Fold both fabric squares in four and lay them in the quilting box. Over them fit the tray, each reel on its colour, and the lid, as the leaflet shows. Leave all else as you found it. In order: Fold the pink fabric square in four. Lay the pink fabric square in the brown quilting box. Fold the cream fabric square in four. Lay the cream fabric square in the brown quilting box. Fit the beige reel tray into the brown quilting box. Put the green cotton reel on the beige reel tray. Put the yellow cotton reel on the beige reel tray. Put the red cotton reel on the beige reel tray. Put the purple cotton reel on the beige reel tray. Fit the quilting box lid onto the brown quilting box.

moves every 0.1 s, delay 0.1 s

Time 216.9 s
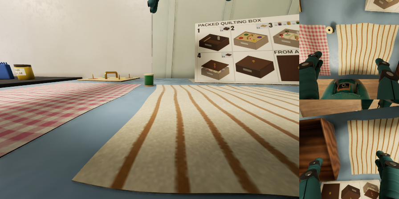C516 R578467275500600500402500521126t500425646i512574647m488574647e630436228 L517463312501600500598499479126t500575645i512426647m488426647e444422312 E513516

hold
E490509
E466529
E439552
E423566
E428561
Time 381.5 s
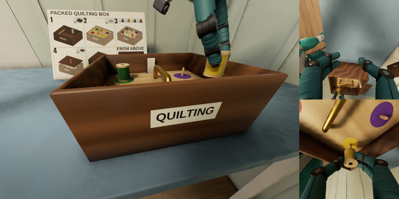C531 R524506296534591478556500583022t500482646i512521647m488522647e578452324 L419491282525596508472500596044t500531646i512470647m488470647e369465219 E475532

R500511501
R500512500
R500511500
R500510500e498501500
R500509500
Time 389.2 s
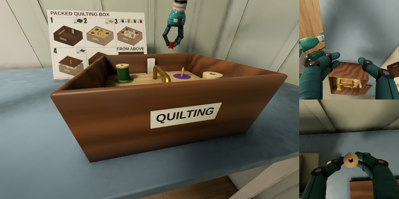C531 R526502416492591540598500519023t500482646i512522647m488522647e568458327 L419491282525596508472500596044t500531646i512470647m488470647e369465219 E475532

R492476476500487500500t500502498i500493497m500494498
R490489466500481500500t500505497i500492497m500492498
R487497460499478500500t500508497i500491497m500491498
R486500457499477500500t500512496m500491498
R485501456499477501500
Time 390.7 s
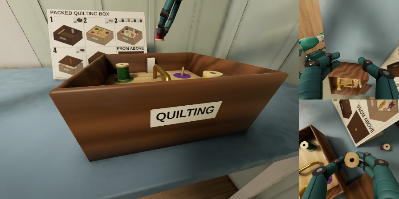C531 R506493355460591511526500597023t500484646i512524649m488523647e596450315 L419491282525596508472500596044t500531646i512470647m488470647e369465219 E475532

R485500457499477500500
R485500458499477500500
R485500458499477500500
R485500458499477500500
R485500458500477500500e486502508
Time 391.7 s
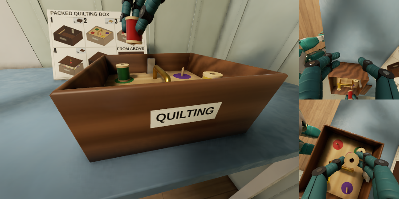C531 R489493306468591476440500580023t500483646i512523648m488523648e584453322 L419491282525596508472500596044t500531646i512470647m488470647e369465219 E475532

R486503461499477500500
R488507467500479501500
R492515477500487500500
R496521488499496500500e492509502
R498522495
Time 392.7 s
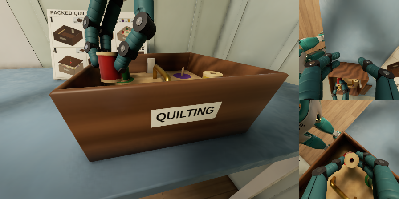C531 R483506288477591466417501556023t500483646i512523648m488523648e569462327 L419491282525596508472500596044t500531646i512470647m488470647e369465219 E475532

hold
R502501501503500499500
R503503501506500499500
R504503500507500498500
R504503499507500498500
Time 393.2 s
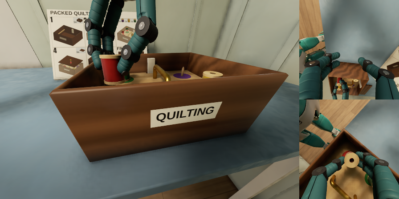C531 R484507288478593471417498556023t500483646i512523648m488523648e569461327 L419491282525596508472500596044t500531646i512470647m488470647e369465219 E475532

R503506499505500499500
R502510500
R501512500
R500512500
R500511500t500499499m500496498
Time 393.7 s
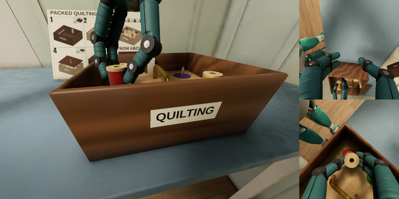C531 R485511288480595476417496556023t500483646i512523648m488522648e568462327 L419491282525596508472500596044t500531646i512470647m488470647e369465219 E475532

R500510500t500499498m500494497
R500507500t500499497m500493497
R500504500t500503496i500493498m500493497
R500502500t500508496
Rt500512496i500495498m500495499
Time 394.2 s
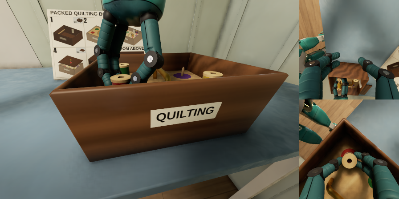C531 R485515288479595476417496556024t500478645i512519647m488518646e568464327 L419491282525596508472500596044t500531646i512470647m488470647e369465219 E475532

hold
hold
R500499500t500507498i500495499m500500501
R500498500t500502500i500498500m500499500
R500497500t500498500i500499500m500500499
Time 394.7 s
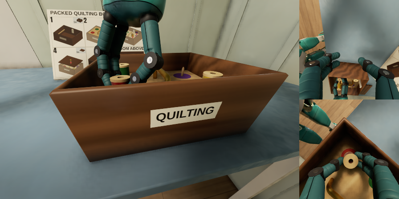C531 R485515288480595476417496556023t500481644i512521647m488521647e568465327 L419491282525596508472500596044t500531646i512470647m488470647e369465219 E475532

R500494500t500497500i500501500m500501499
R500477500t500496500i500502499m500502499e499484500
R501460503500501500500t500496500i500504500m500504500e500474499
R507460513500507500500t500492500i500509499m500508500
R514472524500513499500t500494501
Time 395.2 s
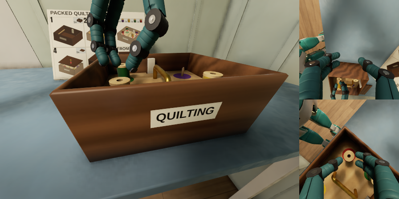C531 R486503289479595477418496557031t500475645i512524647m488523646e569458327 L419491282525596508472500596044t500531646i512470647m488470647e369465219 E475532

R521486537500520499500t500495500
R526496545499524500500t500498501i500502500
R528500549499526500500
R528500548499526500500
R527500548500527499500t500499500e531491482
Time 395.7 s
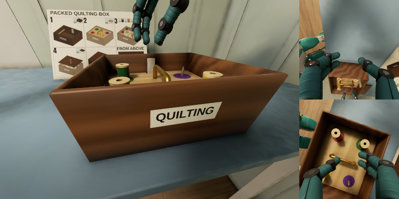C531 R498498311472595485448498585043t500470646i512530647m488529646e587453320 L419491282525596508472500596044t500531646i512470647m488470647e369465219 E475532

R528500549500527499500e526490483
R527500549500526500500e521493485
R527500549500526500500e515495488
R526501549500527499500e510497492
R524501550500527499500e505499496
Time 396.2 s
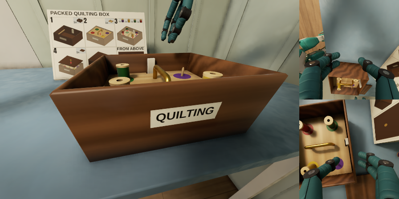C531 R512498338468595499495499600044t500469645i512530647m488529646e600449312 L419491282525596508472500596044t500531646i512470647m488470647e369465219 E475532

R518501551500526500500e499501501
R512502552500526500500
R505503555500523500500
R498504557501520500500
R491506558501519500500
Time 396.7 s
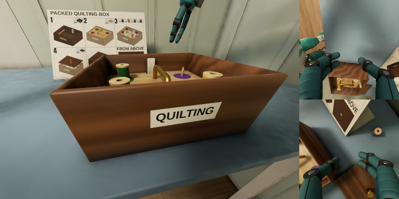C531 R519499367471595512540501592044t500469645i512530647m488529646e598450314 L419491282525596508472500596044t500531646i512470647m488470647e369465219 E475532

R486507559501519500500
R482507560501518500500
R481509557502517500500
R482516544502513500500
R484523531501508500500
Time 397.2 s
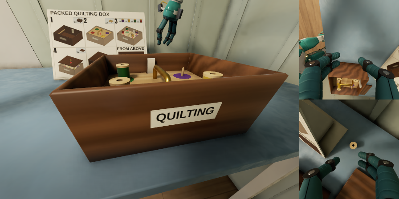C531 R512503398476595521568501574044t500469645i512530647m488529646e574457326 L419491282525596508472500596044t500531646i512470647m488470647e369465219 E475532

R488524518
R491522509
R495517503
R497510502
R499505501
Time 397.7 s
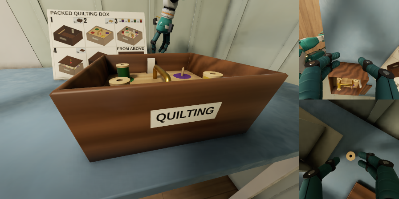C531 R507514405477595522571501571044t500469645i512530647m488529646e561462328 L419491282525596508472500596044t500531646i512470647m488470647e369465219 E475532

hold
hold
hold
R500509500
R500519500
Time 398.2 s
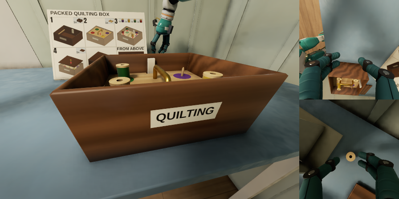C531 R507515405477595522571501571044t500469645i512530647m488529646e560463328 L419491282525596508472500596044t500531646i512470647m488470647e369465219 E475532

R500524501501500499500
R500523501
R499521500
R500518500
R500513500
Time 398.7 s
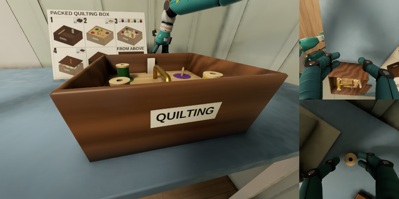C531 R507527405478595523571499571044t500469645i512530647m488529646e560468328 L419491282525596508472500596044t500531646i512470647m488470647e369465219 E475532

R500507500
R500503500
hold
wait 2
Rt500511501i500491500m500492501
hold
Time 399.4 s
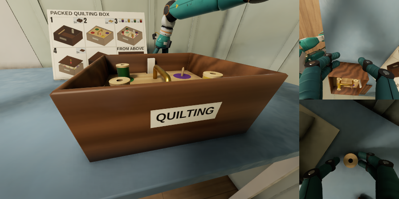C531 R507530405478595523571499571044t500469645i512530647m488529646e560470328 L419491282525596508472500596044t500531646i512470647m488470647e369465219 E475532

Rt500511500i500491500m500492500
Rt500507499m500495499
Rt500505499i500497500
Rt500508498i500495499m500495499
Rt500511497i500493498m500493499
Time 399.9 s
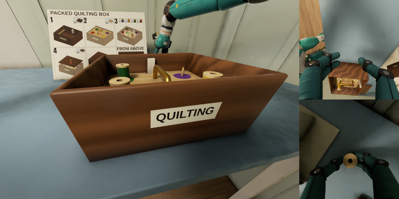C531 R507530405478595523571499571026t500479646i512522647m488522647e560470328 L419491282525596508472500596044t500531646i512470647m488470647e369465219 E475532

Rt500513497i500491498m500491499
Rt500514496i500489497m500490499
Rt500514495i500488496m500489498
Rt500514494i500487496m500487497
hold
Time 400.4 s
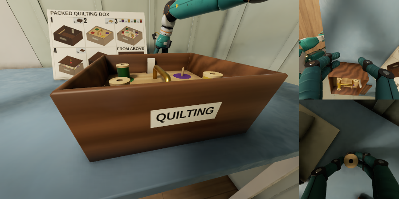C531 R507530405478595523571499571023t500482646i512521647m488522648e560470328 L419491282525596508472500596044t500531646i512470647m488470647e369465219 E475532

R500498500
R501482499
R504464495
R509455485500498500500
R514456475499495500500e537474493
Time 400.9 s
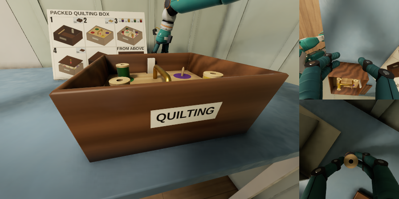C531 R507525405478595523571499571022t500482646i512521647m488522648e562466328 L419491282525596508472500596044t500531646i512470647m488470647e369465219 E475532

R517458466499493501500
R519460459499492501500
R517466453499490500500
R513473449499488500500
R509483445499485500500
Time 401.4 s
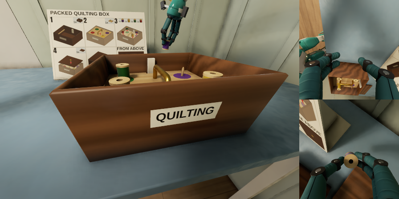C531 R516500386475595520561499579022t500482646i512521647m488522648e585454322 L419491282525596508472500596044t500531646i512470647m488470647e369465219 E475532

R505490442498482500500
R502494438498480500500
R501497437499480500500
R500498436499480500500
R500498437498481500500
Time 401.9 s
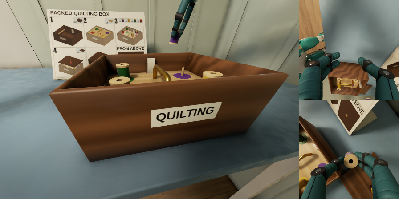C531 R519495354470595511533499594022t500482646i512521647m488522648e602448310 L419491282525596508472500596044t500531646i512470647m488470647e369465219 E475532

R500500440498481500500
R500503446499481500500
R500511461499487500500
R500518478499494501500
R500521491
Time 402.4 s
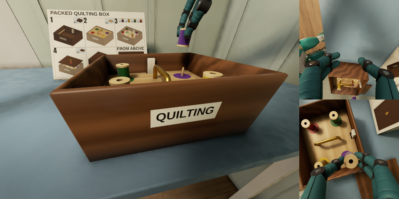C531 R520496325469595502503499600022t500482646i512521647m488522648e610444302 L419491282525596508472500596044t500531646i512470647m488470647e369465219 E475532

R500520497499499500500
R500514499
R500508500
R500504500
hold
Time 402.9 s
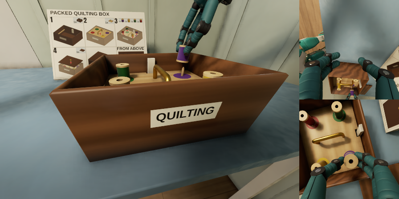C531 R520504323468595500501500600022t500482646i512521647m488522648e611445302 L419491282525596508472500596044t500531646i512470647m488470647e369465219 E475532

hold
hold
R501502500502500496500e496498504
R503505500503500493500
R502508500503500494500
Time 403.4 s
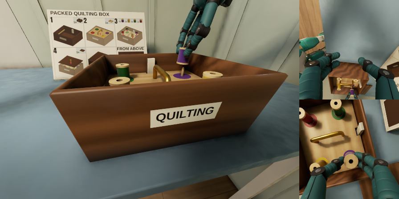C531 R520506323472596502500498600022t500482646i512521647m488522648e610445302 L419491282525596508472500596044t500531646i512470647m488470647e369465219 E475532

R502511500501500496500
R501512500
R500512500
R500511500
R500510500
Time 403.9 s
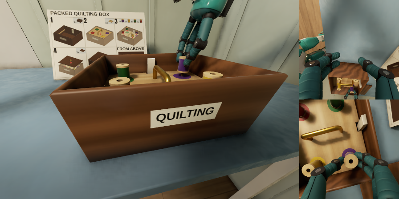C531 R521512323476597503500497600022t500482646i512521647m488522648e608447305 L419491282525596508472500596044t500531646i512470647m488470647e369465219 E475532

R500507500
R500504500
R500502500
hold
hold
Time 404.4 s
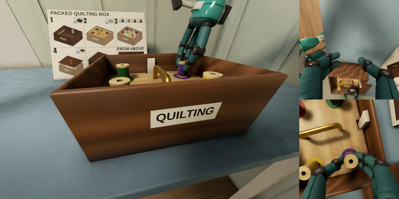C531 R521515323476597503500497600022t500482646i512521647m488522648e608448305 L419491282525596508472500596044t500531646i512470647m488470647e369465219 E475532

R500499500t500501500i500499500m500498499
R500498500t500501500m500499500
R500498500t500499500i500501500m500501500
R500495500t500499500i500502500m500502500
R500478500t500498500i500503500m500503500
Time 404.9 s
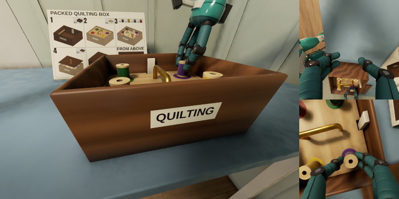C531 R521514322476597503500497600026t500480647i512522648m488523648e608448305 L419491282525596508472500596044t500531646i512470647m488470647e369465219 E475532

R501462501500501500500t500496499i500504499m500504499
R504462503500506500500t500490499i500508499m500507499
R508472506499513499500i500505499m500505499
R512486509498519499500m500503499
R515495512499523499500t500498500
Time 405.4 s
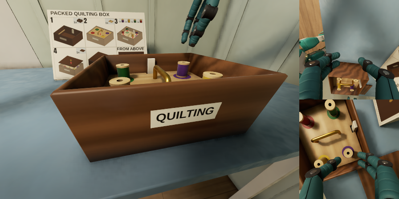C531 R523498324477597505513498599041t500471646i512529647m488530647e609444303 L419491282525596508472500596044t500531646i512470647m488470647e369465219 E475532

R517500513498525498500
R517500513498526498500
R517501513498526498500m500499500
R517500513499526499500
R517500512499526499500
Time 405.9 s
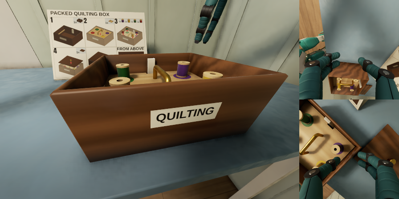C531 R532498331484598511557500582042t500470646i512529646m488529647e612442299 L419491282525596508472500596044t500531646i512470647m488470647e369465219 E475532

R517500512498526498500
R517500513498526498500
R516500513499526499500
R517500513499526499500
R517500513498525498500
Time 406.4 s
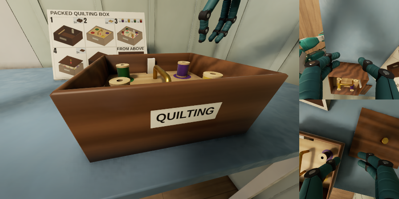C531 R541498338491599513587501550042t500470646i512529646m488529647e614441297 L419491282525596508472500596044t500531646i512470647m488470647e369465219 E475532

R517500513498525498500
R516500513498526499500
R517499513499526499500
R517500513499526500500
R517500513498525501500
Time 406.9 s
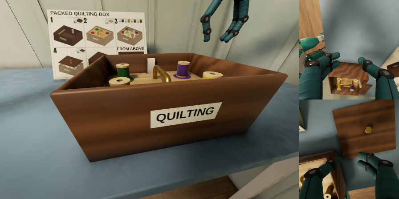C531 R551498346500599511600500500042t500470646i512529646m488529647e614441297 L419491282525596508472500596044t500531646i512470647m488470647e369465219 E475532

R517500513498525501500
R517500514499526501500
R517500514499526501500
R517500513499525501500
R517500513498525501500
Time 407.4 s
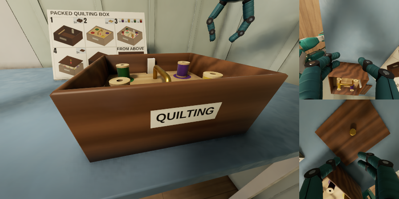C531 R560498353502600507588502453042t500470646i512529646m488529647e614442297 L419491282525596508472500596044t500531646i512470647m488470647e369465219 E475532

R517500513498526501500
R517500513499526501500
R517500513499526501500
R517500513499525501500e498499502
R517500513499525501500e497499503
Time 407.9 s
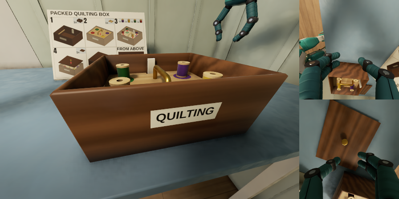C531 R568498359502600503560501420042t500470646i512529646m488529647e613443298 L419491282525596508472500596044t500531646i512470647m488470647e369465219 E475532

R516501513499525501500
R514508511498522501500
R511514508499517501500
R507524505500510500500
R503529502
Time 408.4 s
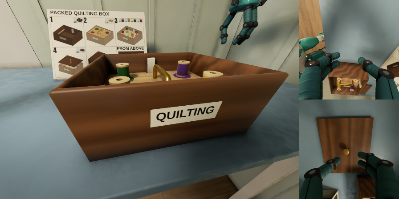C531 R576502365500600500521500402042t500470646i512529646m488529647e612443299 L419491282525596508472500596044t500531646i512470647m488470647e369465219 E475532

R501529501500500500500
R500524500
R500517500
R500510500
R500504500
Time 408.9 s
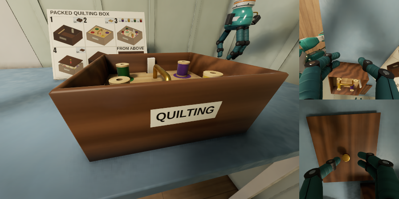C531 R577515366500600499520499402042t500470646i512529646m488529647e612446300 L419491282525596508472500596044t500531646i512470647m488470647e369465219 E475532

hold
hold
hold
R498509501
R495519502
R494523502
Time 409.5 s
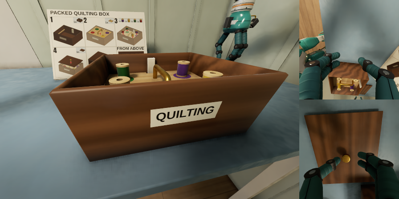C531 R576518366500600499520499402042t500470646i512529646m488529647e612447301 L419491282525596508472500596044t500531646i512470647m488470647e369465219 E475532

R494521502
R495520502
R496517502
R497512501501500500500
R498508500
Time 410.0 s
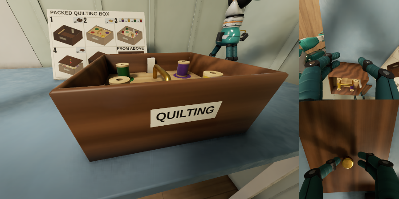C531 R573528367500600500520500402042t500470646i512529646m488529647e610451304 L419491282525596508472500596044t500531646i512470647m488470647e369465219 E475532

R499503500
hold
hold
R497502501
R496504502
R496505502
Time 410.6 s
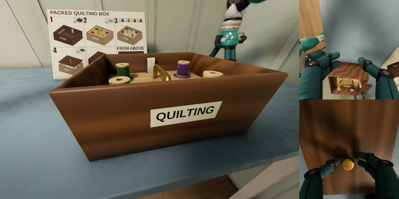C531 R573530367500600500520500402042t500470646i512529646m488529647e610452305 L419491282525596508472500596044t500531646i512470647m488470647e369465219 E475532

hold
R499502500
hold
hold
Rt500506500i500495500m500495500
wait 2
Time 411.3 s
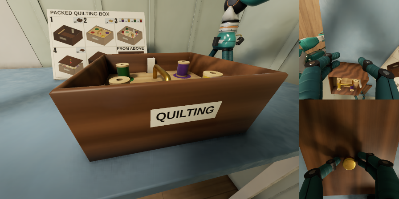C531 R572531368500600500520500402041t500470646i512528646m488528647e609453305 L419491282525596508472500596044t500531646i512470647m488470647e369465219 E475532

R500501500t500506500i500495500m500495500
Rt500506500i500495500m500495500
Rt500506500m500495500
Rt500506500i500495500m500495500
Rt500506500i500495500m500495500
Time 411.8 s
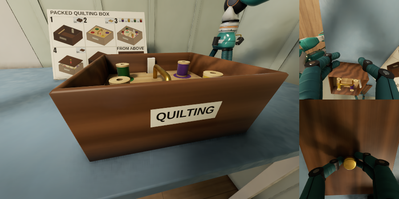C531 R571531368500600501520500402025t500479646i512521646m488521647e609453305 L419491282525596508472500596044t500531646i512470647m488470647e369465219 E475532

Rt500506500m500495500
Rt500506500i500495500m500495500
Rt500501499i500495500m500495500
R501501499499500500500t500500499m500495500
Ri500495500m500495500
